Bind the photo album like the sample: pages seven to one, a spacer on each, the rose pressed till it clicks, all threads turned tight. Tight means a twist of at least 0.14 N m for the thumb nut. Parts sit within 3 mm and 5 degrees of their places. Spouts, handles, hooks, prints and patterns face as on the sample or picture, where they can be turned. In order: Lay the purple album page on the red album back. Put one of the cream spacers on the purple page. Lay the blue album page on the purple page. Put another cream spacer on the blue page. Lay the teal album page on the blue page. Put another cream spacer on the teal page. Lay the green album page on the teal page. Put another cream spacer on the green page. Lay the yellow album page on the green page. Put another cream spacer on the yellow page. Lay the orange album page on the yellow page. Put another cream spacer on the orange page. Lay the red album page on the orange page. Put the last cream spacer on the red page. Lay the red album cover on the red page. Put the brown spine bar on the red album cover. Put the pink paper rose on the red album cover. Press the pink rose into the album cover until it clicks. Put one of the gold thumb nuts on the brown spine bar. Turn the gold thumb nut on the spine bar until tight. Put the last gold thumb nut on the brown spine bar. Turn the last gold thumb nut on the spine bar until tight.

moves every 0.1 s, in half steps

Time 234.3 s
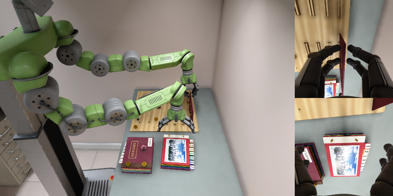C535 R528701457500600500599500486126t518407634i518593634m482593634r482408634e456643430 L558689522514599499599486492014t518515647i518485646m482485647r482514646e472623515

R498488495506494489500
R497480490510490484500 Lt500495500m500505500r500495500
R497474486512486479500e485512488 Lt500495500i500505500m500505500r500495500e504510499
R495468483514480473500 Lt500495500i500505500m500505500r500495500
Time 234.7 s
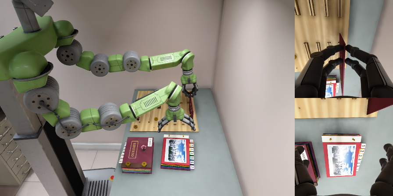C535 R529698455511599506599490493126t518407634i518593634m482593634r482408634e449647426 L558689522514599499599486492003t518510647i518490647m482490647r482510646e472624515

R494462481518478466500 Lt500495500i500505500m500505500r500495500
R494460481521476465500 L494492498t500497499i500503499m500504499r500497499
R496462482519476464500 L494484498t500492496i500511495m500511495r500490495
R499462480519476464500 L496468499t500488493i500518490m500519490r500483491
